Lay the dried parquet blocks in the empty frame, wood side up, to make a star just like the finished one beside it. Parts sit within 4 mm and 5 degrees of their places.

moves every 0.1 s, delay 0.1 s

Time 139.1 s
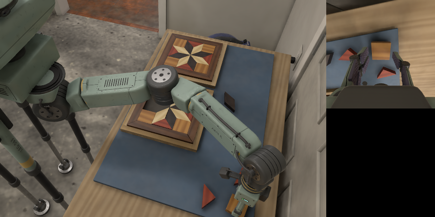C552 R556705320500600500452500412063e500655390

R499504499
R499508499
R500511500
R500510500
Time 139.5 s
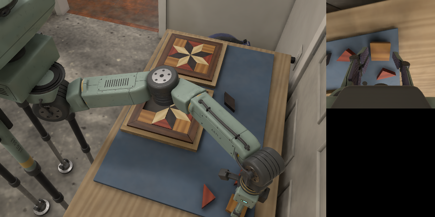C552 R556707320500600500452500412063e500656390

R500508500
R500505500
hold
hold
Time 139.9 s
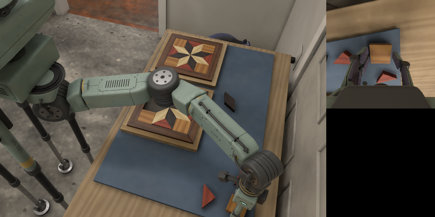C552 R556710320500600500452500412063e500658391

R500500500500500500488
hold
hold
hold
hold
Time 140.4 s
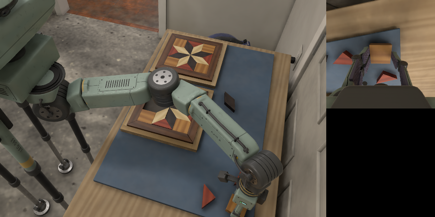C552 R556710320500600500452500412055e500658391

hold
R500494500
R500487500
R500479500e498487497
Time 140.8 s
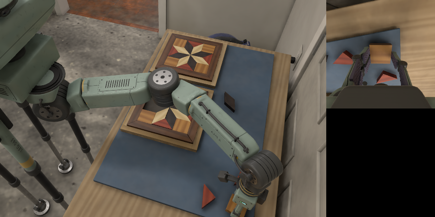C552 R556710320500600500452500412054e500657391

R499476501e497485498
R496479507
R492486515
R486492527500499500500
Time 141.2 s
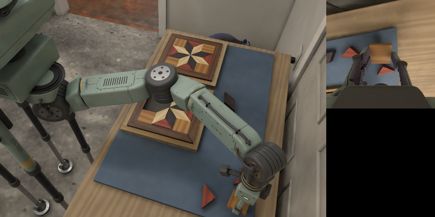C552 R555701321500600500452500412054e499652391

R480497537500498500500
R475500548500497501500e490497558
R472500554500497501500e484496562
R469500559500497501500e479496564
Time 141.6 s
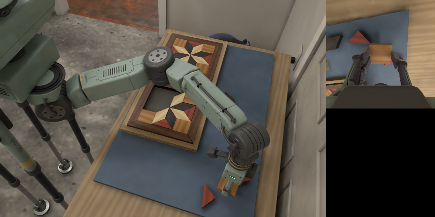C552 R547699335501600500454500411054e497651409

R469500558500497501500e475498560
R469500558e471499557
R469500557500498502500e468500552
R469500558501497502500
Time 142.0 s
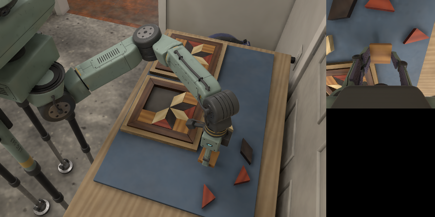C552 R534699359501600499458500409054e486650436

R469500559501497501500
R469500559500497501500
R469500559500497501500e451505544
R469500559500497501500e448504539
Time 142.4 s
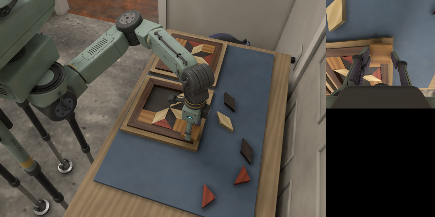C552 R521699383501600500461500408054e469651457

R469500559501498501500e445506536
R469500558500498501500e444509531
R469501558500497501500e437495525
R470501557e436493520
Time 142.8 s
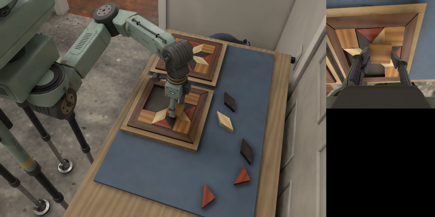C552 R508699407501600500465500406054e447654472

R472502552501498501500e443500515
R478504542501498501500e457508510
R484505533e467509507
R490505519500499500500e481506503
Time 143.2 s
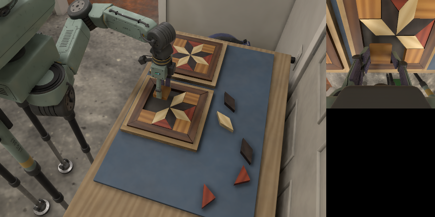C552 R497700429500600500468500405054e422654478

R495505510
R499504503
R500503501
hold
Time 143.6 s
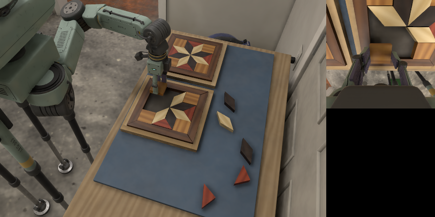C552 R494702434500600499469500405054e417656479

R500501500
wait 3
R500500500
R500502500
R501504500
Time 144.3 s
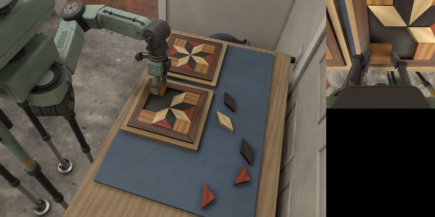C552 R494703434500600500469500405054e417657479

R501505500
R500505500
R499506500
R499505501
